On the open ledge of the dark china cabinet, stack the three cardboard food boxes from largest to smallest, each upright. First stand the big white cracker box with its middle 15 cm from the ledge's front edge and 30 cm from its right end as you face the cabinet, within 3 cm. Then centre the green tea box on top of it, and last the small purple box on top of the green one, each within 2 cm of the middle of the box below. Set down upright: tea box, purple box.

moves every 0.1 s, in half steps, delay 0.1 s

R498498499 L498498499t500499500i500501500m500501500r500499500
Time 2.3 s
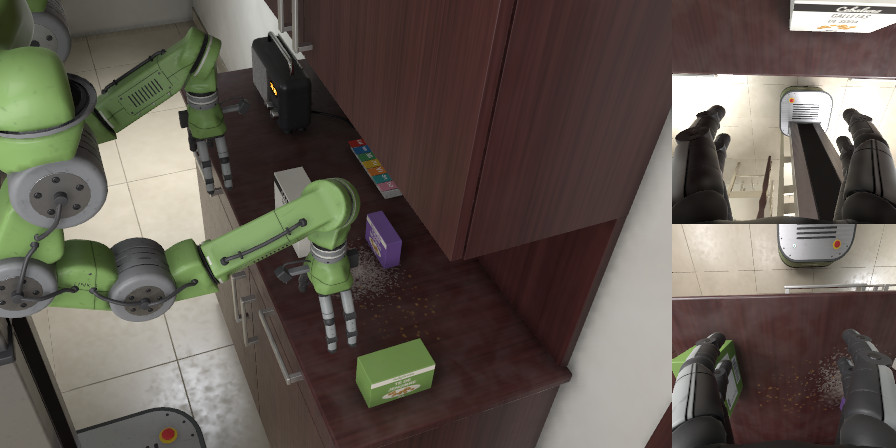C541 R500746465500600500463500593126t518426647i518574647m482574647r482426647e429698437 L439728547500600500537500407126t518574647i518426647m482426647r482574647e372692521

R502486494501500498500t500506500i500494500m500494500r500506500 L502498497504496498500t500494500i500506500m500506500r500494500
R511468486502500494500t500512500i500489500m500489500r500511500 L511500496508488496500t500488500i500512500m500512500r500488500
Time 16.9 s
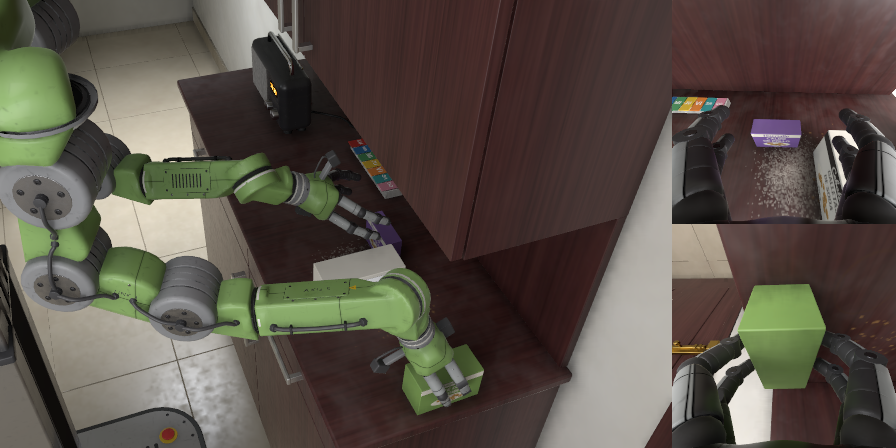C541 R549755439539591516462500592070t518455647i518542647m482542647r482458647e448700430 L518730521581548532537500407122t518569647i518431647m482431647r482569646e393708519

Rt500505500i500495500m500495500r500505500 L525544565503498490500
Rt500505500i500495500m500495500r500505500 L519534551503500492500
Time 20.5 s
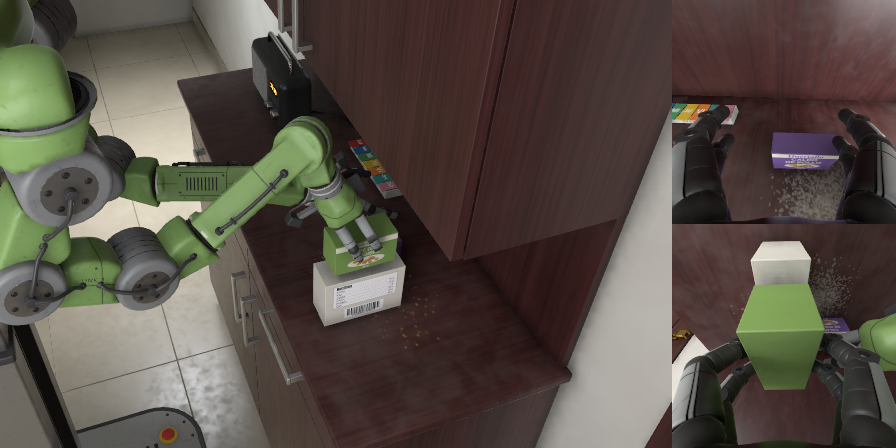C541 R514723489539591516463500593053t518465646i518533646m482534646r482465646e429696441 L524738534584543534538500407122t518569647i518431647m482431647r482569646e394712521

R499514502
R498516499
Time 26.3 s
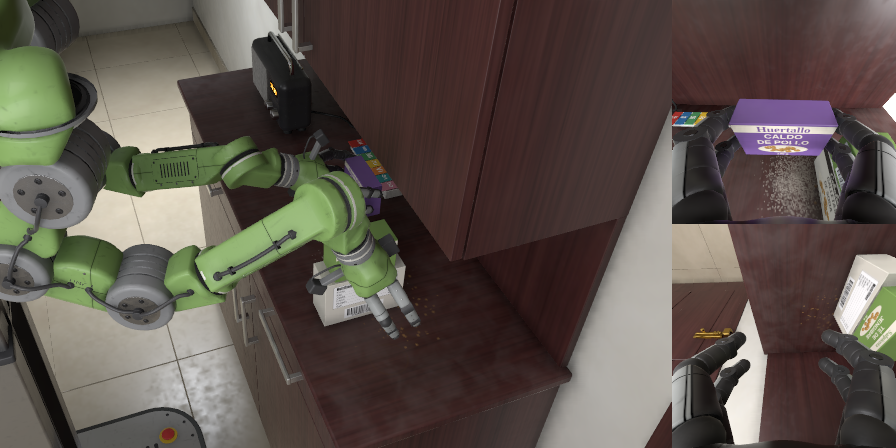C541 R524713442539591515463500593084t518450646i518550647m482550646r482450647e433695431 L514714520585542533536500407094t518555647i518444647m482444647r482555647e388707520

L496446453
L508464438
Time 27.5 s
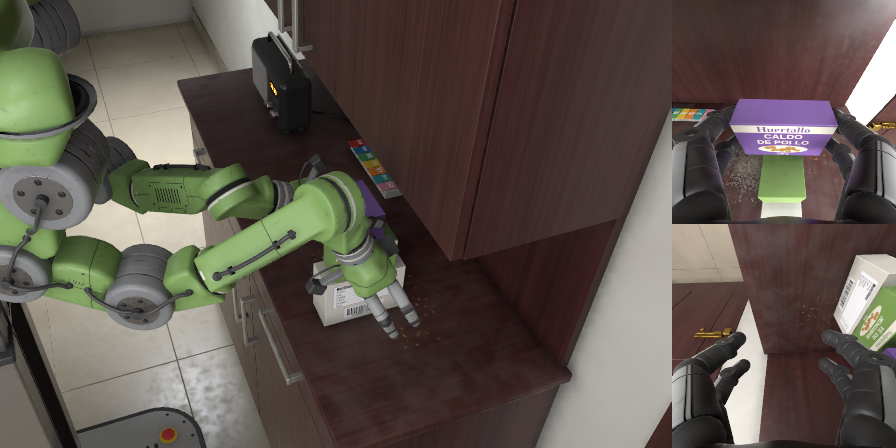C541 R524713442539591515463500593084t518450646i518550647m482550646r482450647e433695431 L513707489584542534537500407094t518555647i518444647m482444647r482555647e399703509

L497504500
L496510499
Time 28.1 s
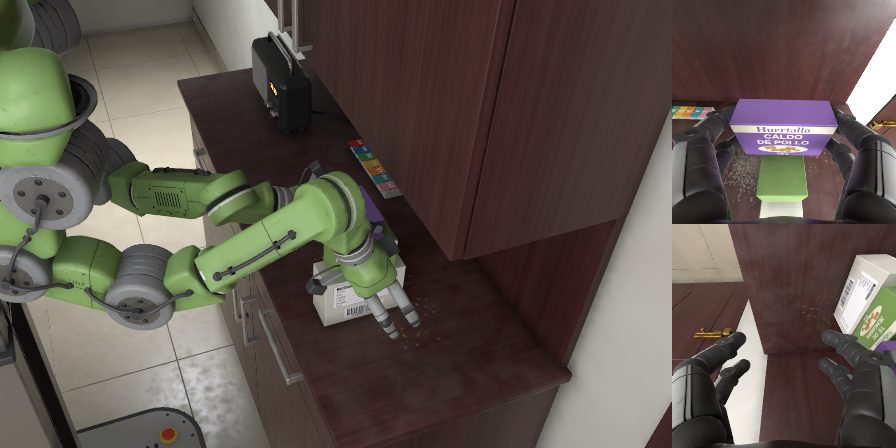C541 R524713442539591515463500593084t518450646i518550647m482550646r482450647e433695431 L513710489584542533537500407094t518555647i518444647m482444647r482555647e398704509

hold
L496500502500500500500
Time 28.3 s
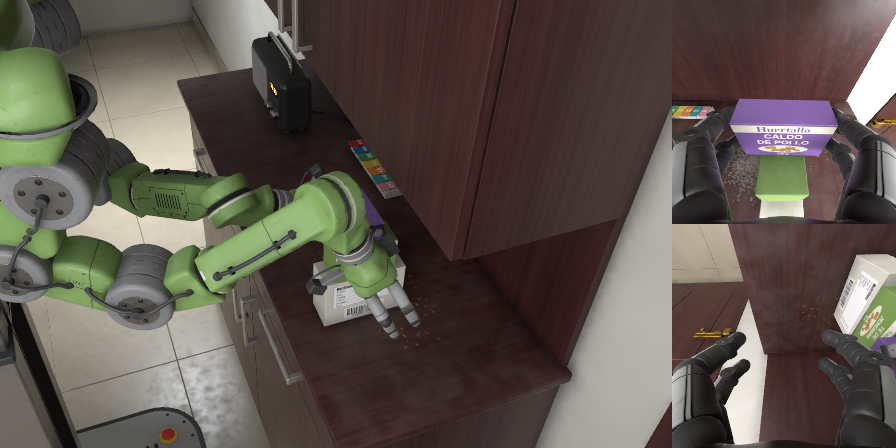C541 R524713442539591515463500593084t518450646i518550647m482550646r482450647e433695431 L513712489585542533536501407094t518555647i518444647m482444647r482555647e398704509

hold
hold
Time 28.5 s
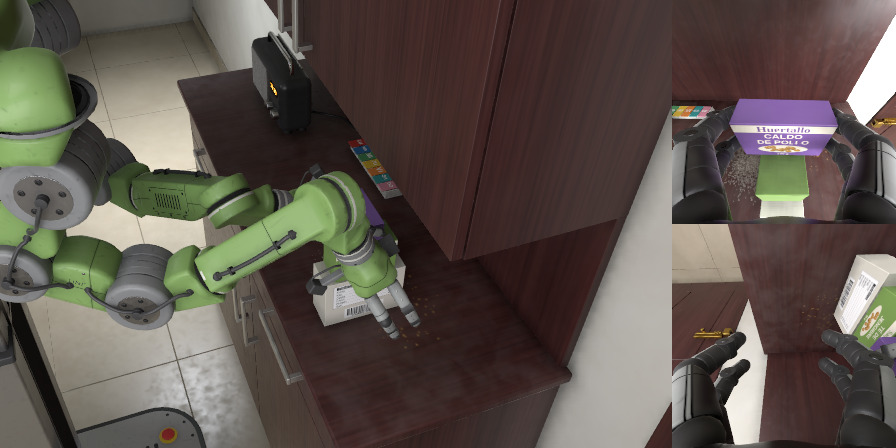C541 R524713442539591515463500593084t518450646i518550647m482550646r482450647e433695431 L513712489585542533536500407094t518555647i518444647m482444647r482555647e398704509

L497500500t500488500i500520500m500519500r500479500
L497502500t500496501i500507501m500506501r500493501
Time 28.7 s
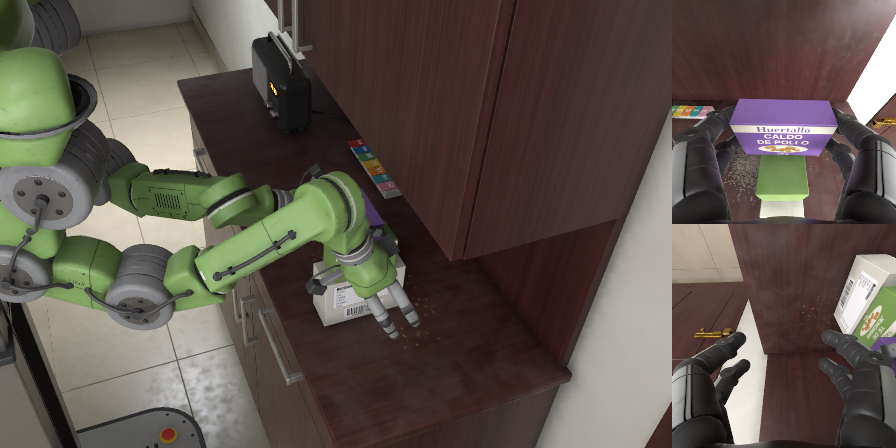C541 R524713442539591515463500593084t518450646i518550647m482550646r482450647e433695431 L513712489584542533536500407095t518555647i518444647m482444647r482555647e398704509

Lt500501500i500499500m500499500r500501500
Lt500501500i500499500m500499500r500501500
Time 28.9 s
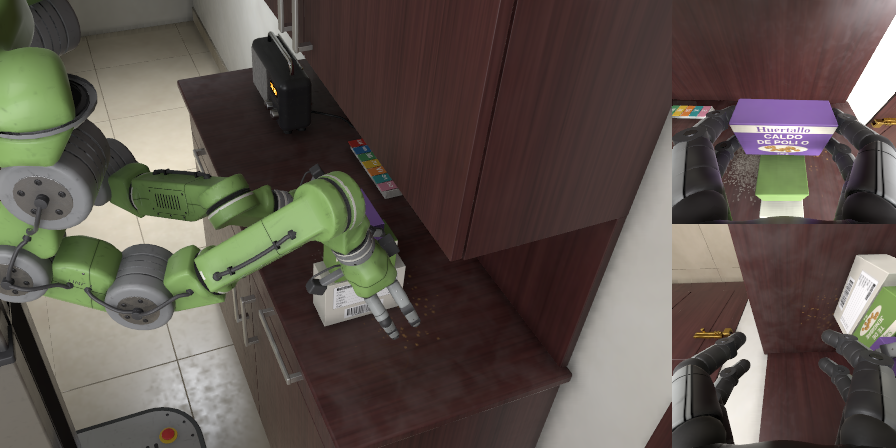C541 R524713442539591515463500593084t518450646i518550647m482550646r482450647e433695431 L513712489585542533536500407096t518555647i518443647m482443647r482555647e398704509

Lt500502500i500498500m500498500r500502500
L496496502t500502500i500498500m500498500r500502500
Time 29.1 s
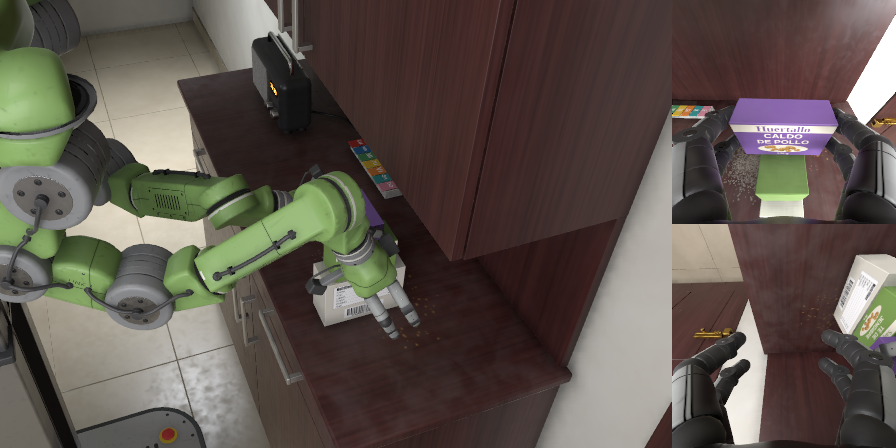C541 R524713442539591515463500593084t518450646i518550647m482550646r482450647e433695431 L513712489584542533536500407099t518557647i518442647m482442647r482557647e398704509

L487482497t500506500i500495500m500495500r500506500
L476466491t500511500i500489500m500489500r500511500
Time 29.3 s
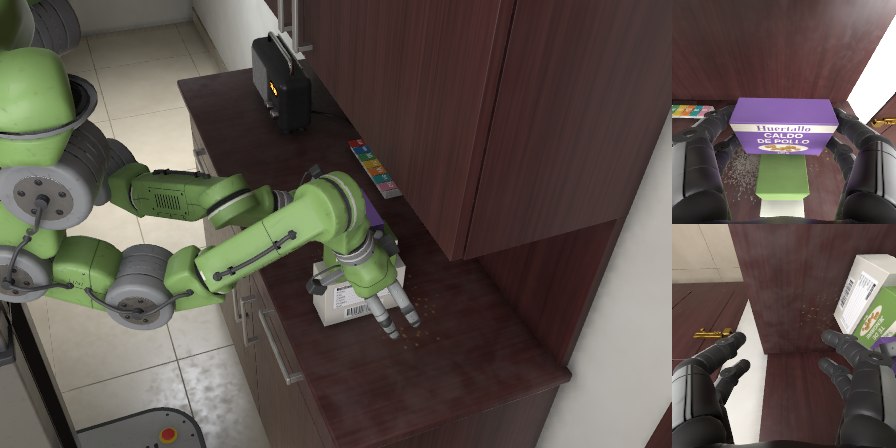C541 R524713442539591515463500593084t518450646i518550647m482550646r482450647e433695431 L513711489584542533536500407103t518559647i518440647m482440647r482559647e397704509

L466456488t500512500i500488500m500488500r500513500
L459446488i500492500m500492500r500509500
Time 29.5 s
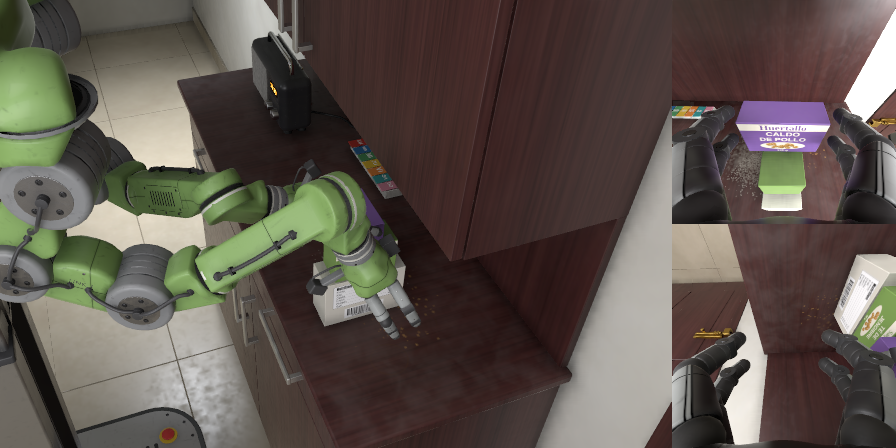C541 R524713442539591515463500593084t518450646i518550647m482550646r482450647e433695431 L510707488585542533536500407116t518566647i518434647m482434647r482565647e397704509

L456442485
L454440484
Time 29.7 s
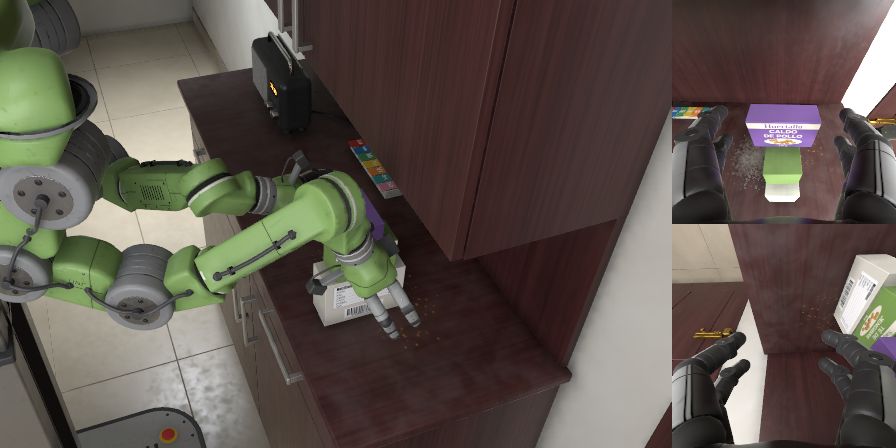C541 R524713442539591515463500593084t518450646i518550647m482550646r482450647e433695431 L506701486585542533536500407126t518571647i518428647m482428647r482572647e395702509

L450440483
L448442482
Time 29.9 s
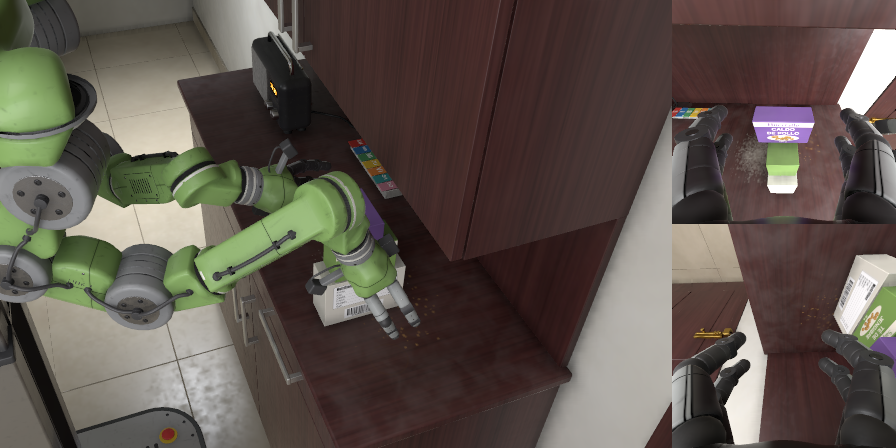C541 R524713442539591515463500593084t518450646i518550647m482550646r482450647e433695431 L501695484585542533536500407126t518571647i518428647m482428647r482572647e394701509

L452450483
L458458485
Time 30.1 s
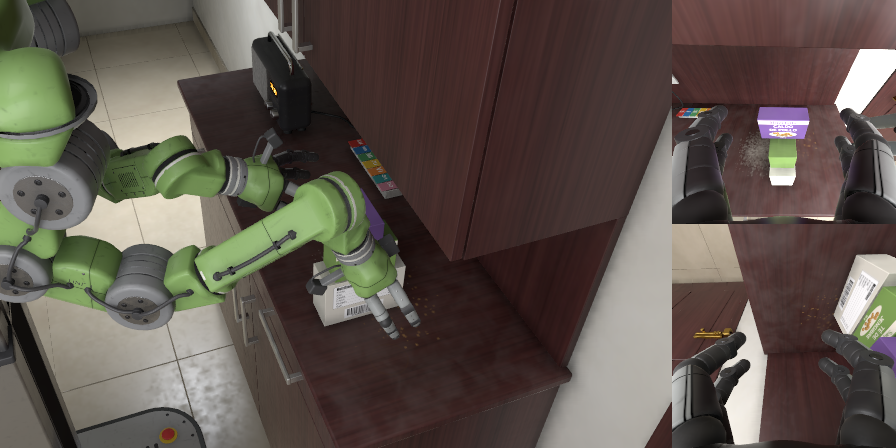C541 R524713442539591515463500593084t518450646i518550647m482550646r482450647e433695431 L494688482585542533536500407126t518571647i518428647m482428647r482572647e392698508

L473476492
hold
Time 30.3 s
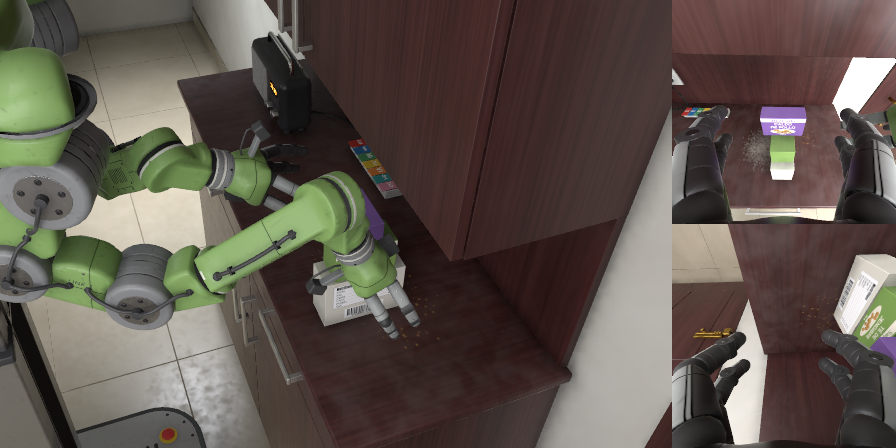C541 R524713442539591515463500593084t518450646i518550647m482550646r482450647e433695431 L491685480585542533536500407126t518571647i518428647m482428647r482572647e392697508

hold
L499498502
